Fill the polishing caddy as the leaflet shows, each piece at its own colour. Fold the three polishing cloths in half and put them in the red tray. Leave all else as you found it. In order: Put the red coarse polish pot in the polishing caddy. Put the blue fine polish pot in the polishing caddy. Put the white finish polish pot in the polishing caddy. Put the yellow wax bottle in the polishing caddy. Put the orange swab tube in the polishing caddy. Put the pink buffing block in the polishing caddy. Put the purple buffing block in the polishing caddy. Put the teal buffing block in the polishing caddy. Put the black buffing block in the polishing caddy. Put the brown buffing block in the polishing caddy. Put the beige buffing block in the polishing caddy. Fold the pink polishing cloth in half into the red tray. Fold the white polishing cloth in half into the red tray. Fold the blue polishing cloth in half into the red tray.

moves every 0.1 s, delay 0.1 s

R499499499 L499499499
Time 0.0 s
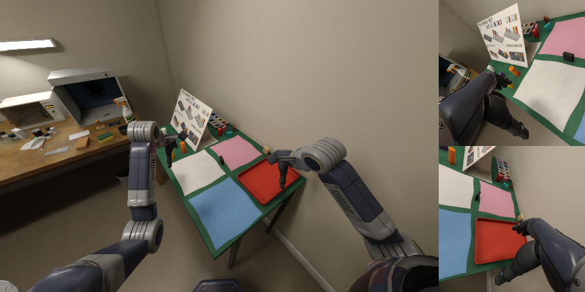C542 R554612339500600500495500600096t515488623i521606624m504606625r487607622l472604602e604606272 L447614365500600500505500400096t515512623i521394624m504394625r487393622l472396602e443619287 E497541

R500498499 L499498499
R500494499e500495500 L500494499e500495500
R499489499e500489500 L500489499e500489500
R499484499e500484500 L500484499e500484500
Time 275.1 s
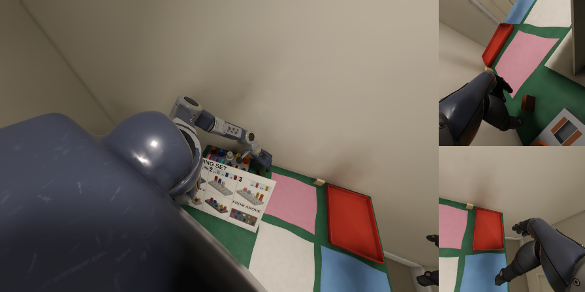C552 R620606250500600500579500562096t515488623i521606624m504606625r487607622l472604602e596601171 L556678351512598517419500559038t515490625i515417626m506457577r490460566l479461560e469582351 E552552

Lt500520498i506484499m500448544
Lt500515498i504490499m501448528
Li504493498m501462508
Lm501482500
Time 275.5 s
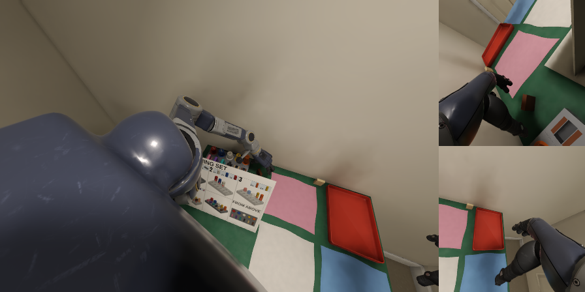C552 R620606250500600500579500562096t515488623i521606624m504606625r487607622l472604602e596601171 L556678351512598517419500559094t515510623i522397625m506406626r490460566l479461560e469582351 E552552

hold
hold
hold
hold
L500500499500497500500t500498501i500497499m500501500
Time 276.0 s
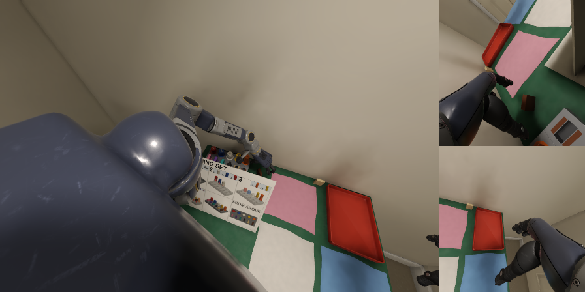C552 R620606250500600500579500562096t515488623i521606624m504606625r487607622l472604602e596601171 L556678351512598517419500559096t515512623i524399626m506394625r490460566l479461560e469582351 E552552

L500500499499494501500t500496502i500500499m500504501
L500500499498493501500t500491503m500503501r500500499l500500499
L500500500498491501500t500494501m500504500r500500499l500500499
L501500500497489501500i500499499m500504500r500500499l500501500
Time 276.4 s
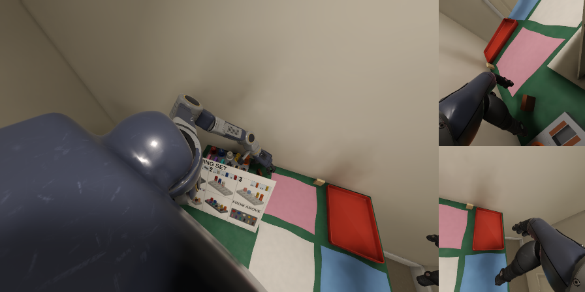C552 R620606250500600500579500562096t515488623i521606624m504606625r487607622l472604602e596601171 L556679351510598516414500552092t515506625i523402627m506397626r490460566l479461559e469581351 E552552

L501500499497489501500t500497500i500498499m500504500r500500501l500500501
L501500499497489501500t500497500m500505500r500500501
L501500500497488501500t500496500i500501498m500505500
L501500499497489501500i501503498m500504500
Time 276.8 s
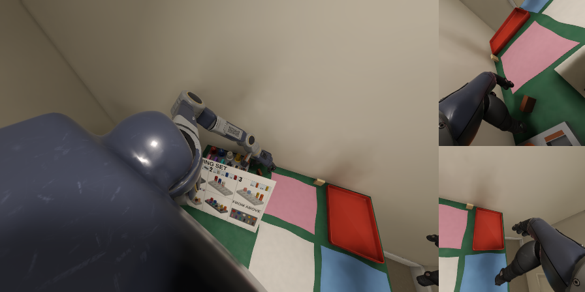C552 R620606250500600500579500562096t515488623i521606624m504606625r487607622l472604602e596601171 L557679351505599512406501533083t515502625i523404627m506404625r490460566l479461560e472577353 E552552

L501499499498491501500t500497500i501494498m500505500
L500499500498492501500t500497500i500490499m500505500
L500500500498493501500t500497500i500491499
Lt500501500i500502500m500500499
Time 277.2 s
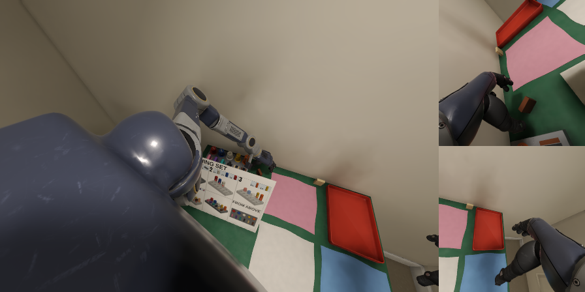C552 R620606250500600500579500562096t515488623i521606624m504606625r487607622l472604602e596601171 L557679351502600509402500522081t515498625i524397625m506409625r490460566l479461560e475575353 E552552

Lt500496500i500507501m500502500r500500498l500500499
Lt500498500i500508500m500501500r500500499
Lt500501500i500503500
Lt500496500i500501500m500503500
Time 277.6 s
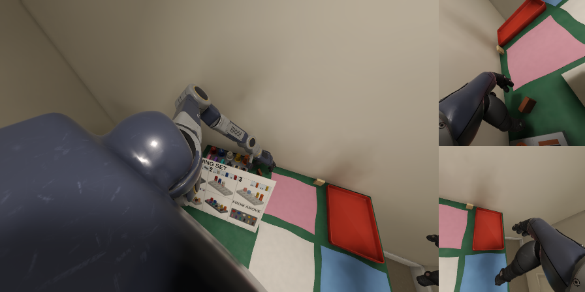C552 R620606250500600500579500562096t515488623i521606624m504606625r487607622l472604602e596601171 L557679351502600509402500521074t515496625i524405626m506410625r490460565l478461559e476574354 E552552

Lt500500499i500503500m501500500r500500501
Lt500499500i500504500m500499500e497505499
Le493510498
Lt500501500i500503500e488515496
L499499499e487517495
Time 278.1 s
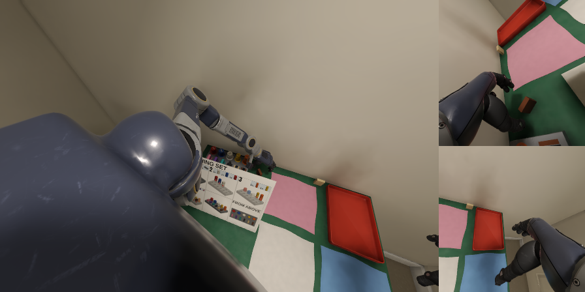C552 R620606250500600500579500562096t515488623i521606624m504606625r487607622l472604602e596601171 L557679351502600509402500521072t515496625i524408626m506410625r490460566l478461559e473577353 E552552

Le486520493
Le486521492
Le486524490
Le486527487
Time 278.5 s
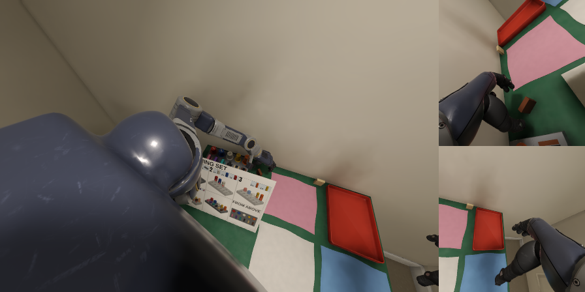C552 R620606250500600500579500562096t515488623i521606624m504606625r487607622l472604602e596601171 L557679351502600509402500521071t515496624i524410626m506410625r490460566l478461559e468583351 E552552

Le489524487
hold
hold
hold
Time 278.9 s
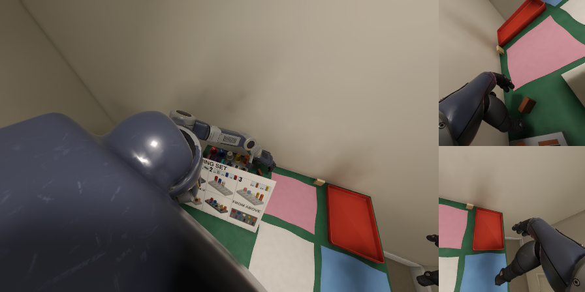C552 R620606250500600500579500562096t515488623i521606624m504606625r487607622l472604602e596601171 L557679351502600509402500521071t515496624i524410626m506410625r490460566l478461559e463592346 E552552

hold
L499500499499496500500t500499500m500501500
L499501499498491500500t500494500i500502500m500503500r500500499
L499502498497488500500t500497500r499500500
L499503498497486500500t500492500i500508500m500509500r499500500
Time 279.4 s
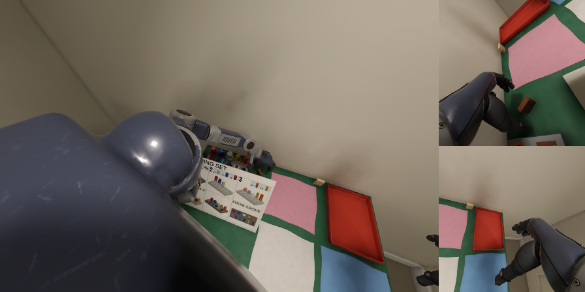C552 R620606250500600500579500562096t515488623i521606624m504606625r487607622l472604602e596601171 L557680351501600507401500512067t515493624i524411626m506412625r490460566l478461559e463591347 E552552

L500503499496485500500t500490500i500511500m500512500r500500501
L500502498496485500500t500489500i500511500m500512500r501500500
L499502498497486500500t500499500i500503500m500501500
L499501499498489500500t500496500i500502500m500502500r500500499
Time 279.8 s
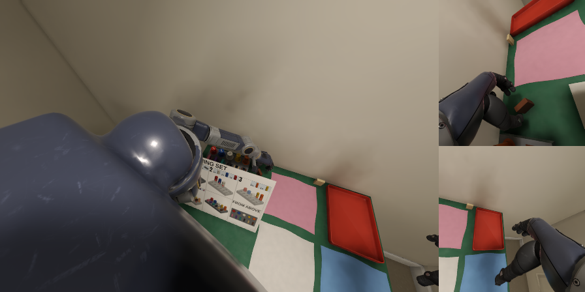C552 R620606250500600500579500562096t515488623i521606624m504606625r487607622l472604602e596601171 L557681350500600501401500490045t515483624i524423626m506424625r490460566l478461559e462594345 E552552

L499500500499494500500t500499500i500504500m500503500r499500500
Lt500496500i500505500m500505500
L499500499t500499500i500501500m500501500
Lt500493499i500503499m500503499r500500499
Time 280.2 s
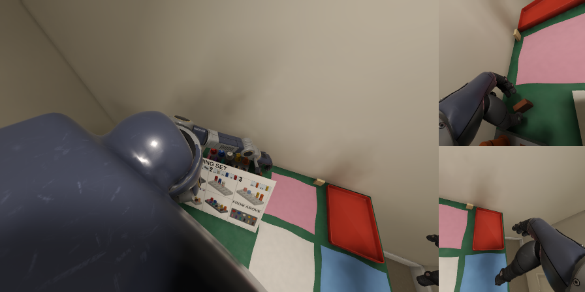C552 R620606250500600500579500562096t515488623i521606624m504606625r487607622l472604602e596601171 L557681351500600500402500482041t515482624i524426626m506426625r490460566l478461559e461596344 E552552

L499500499t500498500i500501500m500501500r501500500
L499504499t500496500i500504500m500503500
L499509498t500501500i500499500m500499500
L500513498i500499500m500499500
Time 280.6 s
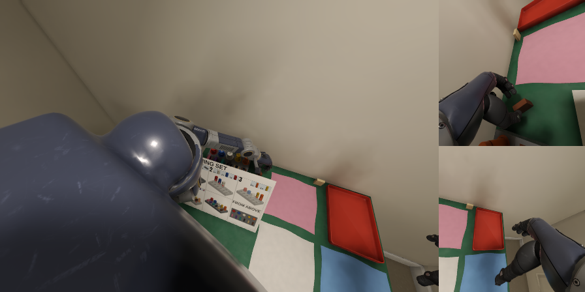C552 R620606250500600500579500562096t515488623i521606624m504606625r487607622l472604602e596601171 L557683350500600500402500482035t515478624i524428625m506428625r490460566l478461559e462597343 E552552

L500515498500499500500i500499500
L500513498
L499510498
L499505499
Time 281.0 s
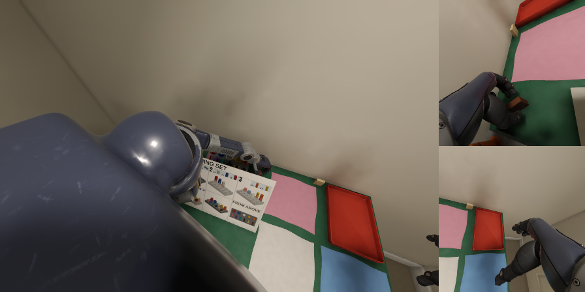C552 R620606250500600500579500562096t515488623i521606624m504606625r487607622l472604602e596601171 L557689350500600500402500481037t515479624i524427625m506427625r490460566l478461559e463600342 E552552

L499501499
hold
hold
Lt500497500i500504500m500504500
Lt500496500i500505500m500505500
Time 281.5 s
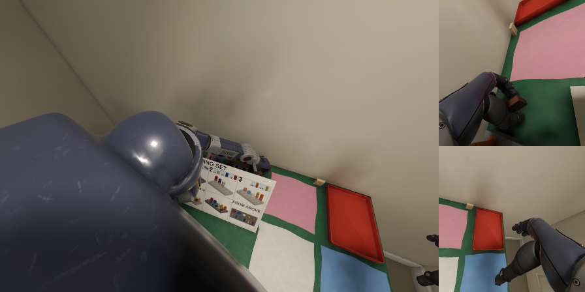C552 R620606250500600500579500562096t515488623i521606624m504606625r487607622l472604602e596601171 L557690350500600500402500481037t515479624i524428625m506427625r490460566l478461559e464600341 E552552

Lt500496500i500505500
Lt500497500i500505500m500505500
Lt500497500i500505500m500505500
Lt500497500i500505500
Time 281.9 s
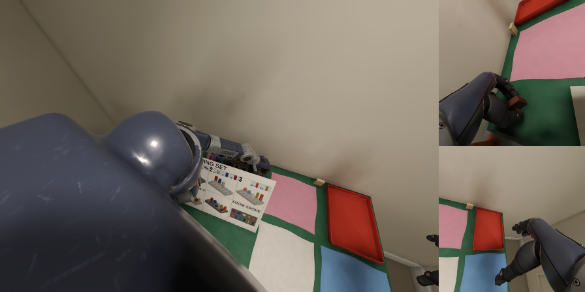C552 R620606250500600500579500562096t515488623i521606624m504606625r487607622l472604602e596601171 L557690350500600500402500481026t515474624i524434625m506434625r490460566l478461559e464600341 E552552

Lt500497500i500505500m500505500
Lt500497500i500505500m500505500
Lt500496500i500505500m500505500
Lt500496500i500506500m500505500
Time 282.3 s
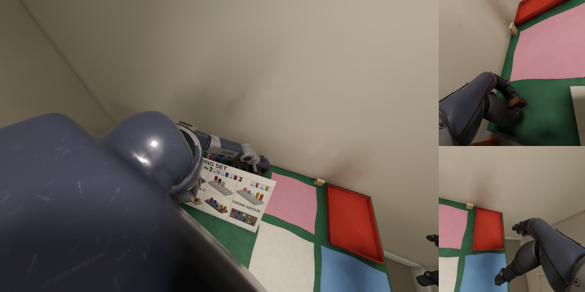C552 R620606250500600500579500562096t515488623i521606624m504606625r487607622l472604602e596601171 L557690350500600500402500481015t515470624i524441626m506440625r490460566l478461559e464600341 E552552

Lt500496500i500506500m500505500
Lt500501500i500501499m500505500
Lt500497499i500503499m500501499
Lt500491497i499504498m500502498r500500499l500500499
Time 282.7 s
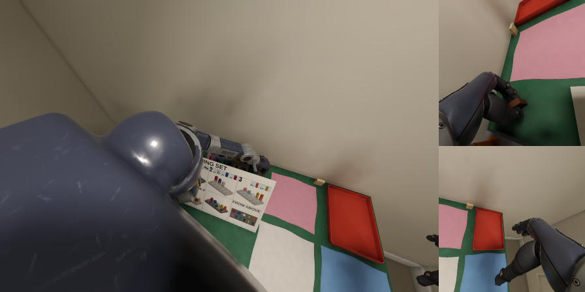C552 R620606250500600500579500562096t515488623i521606624m504606625r487607622l472604602e596601171 L557690350500600500402500481012t515471625i524444625m506444626r490460566l478461559e464600341 E552552

Lt501484496i499507498m500503498r500500497l501500497
Lt501484495i498508497m500506497
Lt502486496r500500497
Lr500500497l501499498
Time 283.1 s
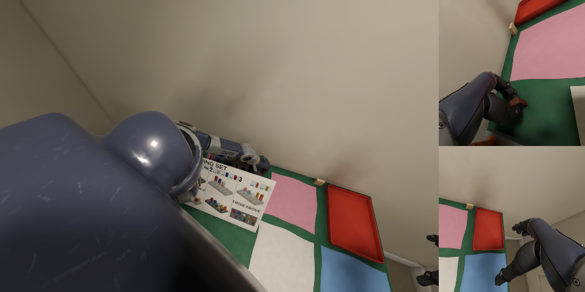C552 R620606250500600500579500562096t515488623i521606624m504606625r487607622l472604602e596601171 L557690350500600500402500481010t515468624i524444626m507443625r491460563l479461557e464600341 E552552

Lm499507497l501499498
Lr500500497l500500498
Lr499500497l500500498
hold
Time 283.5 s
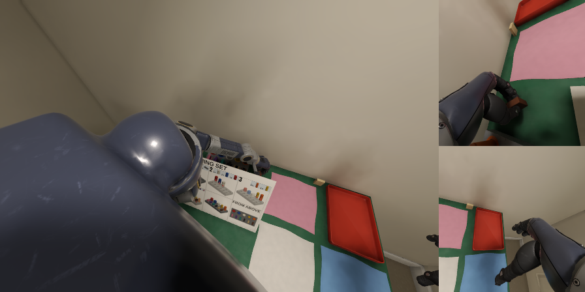C552 R620606250500600500579500562096t515488623i521606624m504606625r487607622l472604602e596601171 L557690350500600500402500481010t515468624i524444626m506443625r491460560l479460554e464600341 E552552

Lr500499498l500499498
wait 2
Lr499499499l500499499
hold
L500498500
L500496500t503486496r500499499
L499494499
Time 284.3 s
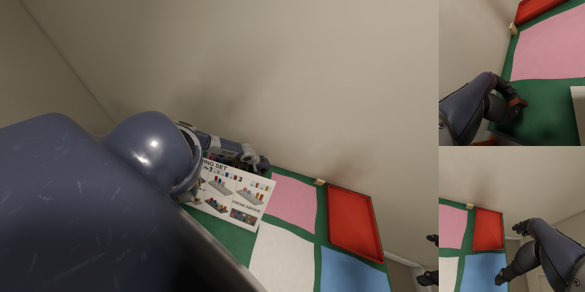C552 R620606250500600500579500562096t515488623i521606624m504606625r487607622l472604602e596601171 L557690350500600500402500481010t515468624i524444626m506443625r490459557l478459551e464600341 E552552

L499493499
L499492499
L499490499
L499488499
